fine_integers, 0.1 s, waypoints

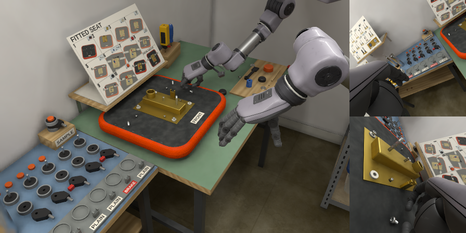R 248 -358 74, 6 -33 -94, 98 -18 12, 9, tips 15 29 108, 22 63 109, 5 43 74, -11 40 66, -27 37 59. L 475 325 399, 6 6 -100, -74 67 0, 96, tips 15 12 123, 26 -105 124, 5 -106 125, -16 -106 122, -40 -102 103. Base. Camera 863 733 893, -35 -70 -62, -89 46 -3
24760,-35827,7385,21984,17905,-2387,893,1535,2931,10839,2235,6313,10939,500,4336,7397,-1132,4012,6556,-2700,3740,5947,47493,32457,39903,-12459,27966,545,9600,1507,1205,12307,2592,-10547,12442,500,-10625,12529,-1612,-10634,12169,-3973,-10206,10316,0,0,0

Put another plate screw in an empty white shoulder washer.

24648,-35733,7261,21138,17614,-3035,539,1582,3091,10788,2243,6165,10888,500,4354,7346,-1151,4010,6567,-2727,3725,5891,47498,32473,39943,-12432,28029,478,9600,1500,1194,12310,2591,-10540,12445,500,-10616,12531,-1612,-10632,12169,-3972,-10201,10319,44,26,5
